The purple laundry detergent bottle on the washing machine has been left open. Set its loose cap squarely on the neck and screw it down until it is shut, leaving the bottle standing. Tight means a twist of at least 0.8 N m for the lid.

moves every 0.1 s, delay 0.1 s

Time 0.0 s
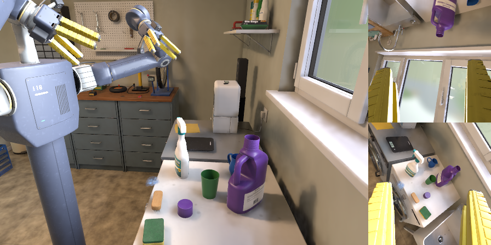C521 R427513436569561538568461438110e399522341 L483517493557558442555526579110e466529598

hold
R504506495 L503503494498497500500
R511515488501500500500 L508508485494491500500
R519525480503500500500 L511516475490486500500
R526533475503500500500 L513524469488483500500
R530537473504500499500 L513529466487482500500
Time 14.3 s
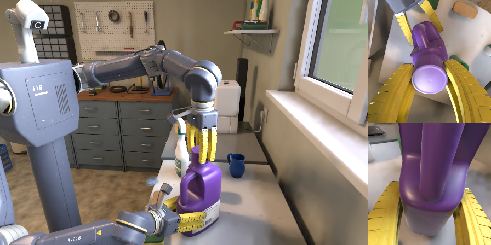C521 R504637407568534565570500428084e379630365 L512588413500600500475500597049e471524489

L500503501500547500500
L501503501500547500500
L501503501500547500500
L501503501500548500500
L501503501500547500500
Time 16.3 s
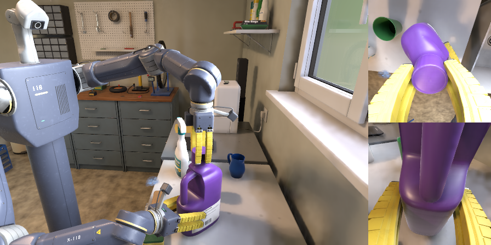C521 R504637407569534564568500427084e379630366 L512589413500600500509500400049e471523489

L501503500500516500500
L500503500500510500500
hold
L499503500500505500500
hold
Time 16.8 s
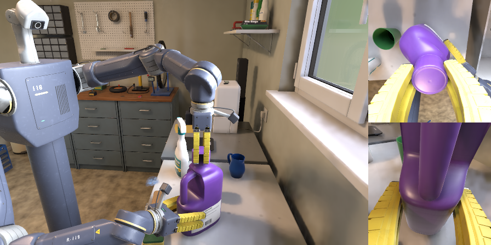C521 R504637407569534564568500427084e378631366 L512589413500600500494500400048e471523489

L499503500501505500500
L499503500501511500500
L499503500500518500500
L499503500500521500500
L499503500500520500500
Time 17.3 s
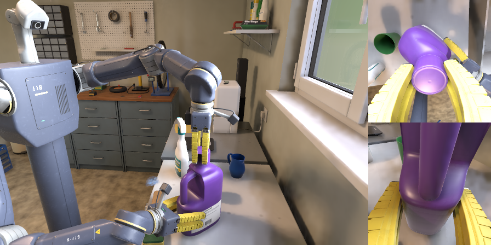C521 R504637407569534564568500427084e378631366 L512589413500600500480500402048e471523489

L499503500500514500500
hold
L499503500500506500490
hold
hold
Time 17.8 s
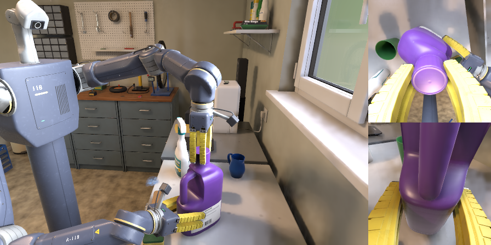C521 R504637407569534564568500426084e378631366 L512589413500600500470500405047e471523489

hold
hold
hold
L499503500501506500536
hold
hold
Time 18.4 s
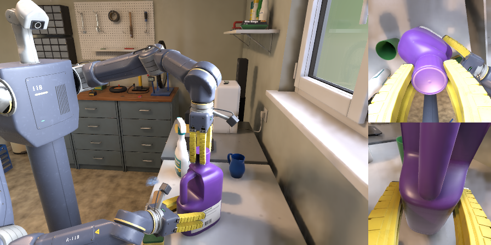C521 R504637407569534564568500427084e378631366 L512589413500600500468500405051e471523488

L499502501500504500500
L500499501
hold
hold
hold
R500500500500500501527 L499496500
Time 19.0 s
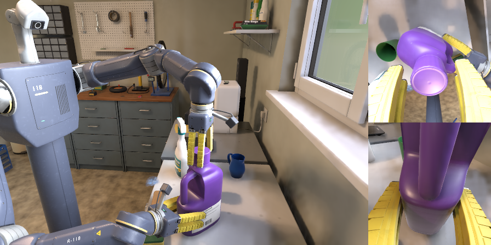C521 R504637407568534565570500428084e379630365 L512590413500600500465500406082e471523489

L499488500
L496480503499500500500
L492474507498500498500
R500500501 L489473512496500495500
L485474515492500492500
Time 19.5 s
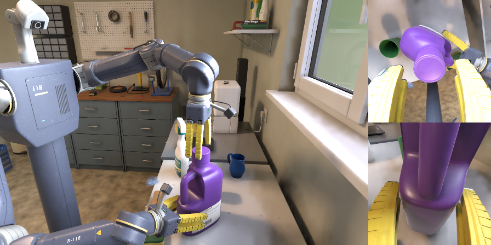C521 R504637407567534565570500428100e379630365 L510582415502600499465499406082e471517493

R498500498 L482476517490500489500
R492499491 L479478518488500487500
R483498483 L478481518488500487500
R476494476 L479485518490500490500
R471490471 L481488517492501493500
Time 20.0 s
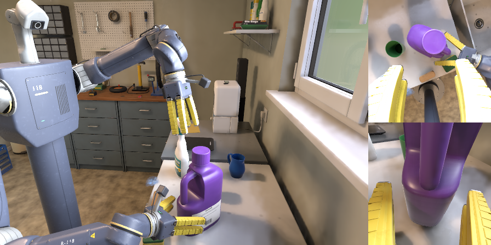C521 R500637403567535565570500428110e375630362 L500569424524595480464489407082e474503521

R472485471e474495480 L483490514495501495500
R476482476 L487493512498500498500
R481481481 L493497506
R486483487 L498500502500500500500
R493490494
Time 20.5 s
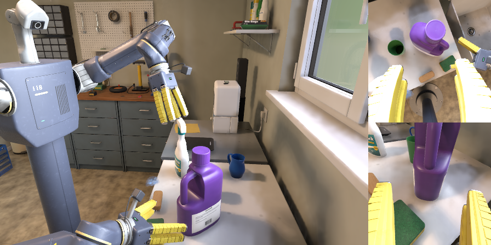C521 R485628389568535565569500428110e361625350 L492564431531591471462484409082e474499534

hold
R501500500
hold
hold
hold
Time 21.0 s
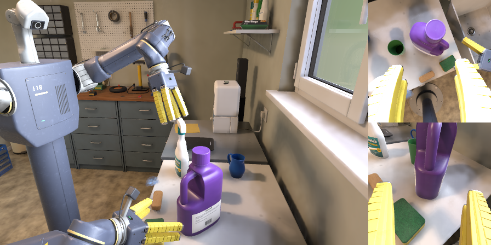C521 R484626388567534565570500428110e360625350 L492564431532590471462484409082e474499534

hold
hold
hold
hold
hold
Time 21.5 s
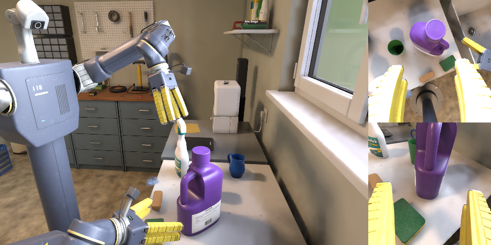C521 R484626388567534565570500428110e360625350 L492564431531591471462484409082e474499533

hold
hold
hold
hold
hold
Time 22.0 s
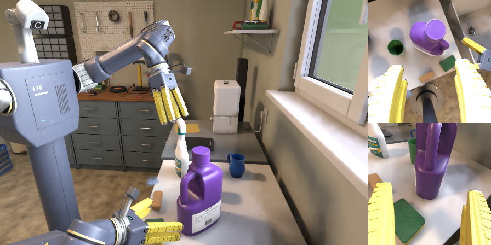C521 R484626388567534565570500428110e360625350 L492564431531591471462484409082e474499533

done
